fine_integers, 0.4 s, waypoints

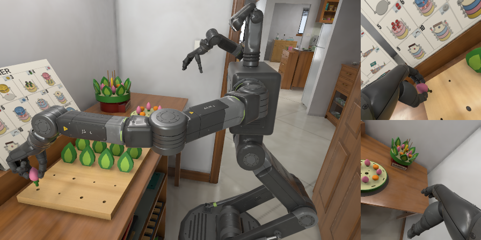R 284 -412 273, 0 0 -100, 93 -37 0, 96, tips 15 -12 123, 21 106 124, 4 106 125, -13 107 122, -28 104 102. L 681 451 85, 0 0 -100, -100 0 0, 21, tips 15 -28 124, 23 -64 125, 6 -64 125, -9 -40 61, -21 -39 55. Base. Camera 186 954 536, 10 -91 -40, -99 -13 5
28377,-41169,27308,25938,17683,44,9600,1495,-1205,12306,2111,10565,12424,395,10633,12532,-1254,10669,12162,-2814,10436,10223,68147,45149,8512,-22142,22208,14,2110,1534,-2789,12406,2335,-6379,12529,587,-6419,12534,-947,-4030,6105,-2053,-3915,5531,0,0,0

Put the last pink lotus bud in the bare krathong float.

28337,-41191,27310,25946,17688,68,9600,1492,-1200,12307,2112,10562,12425,393,10631,12533,-1256,10666,12164,-2815,10434,10224,66017,39166,17442,-20735,23586,-58,586,1634,-3889,12206,2271,-5950,12422,575,-5871,12337,-996,-4078,5780,-2051,-3917,5270,1,22,0
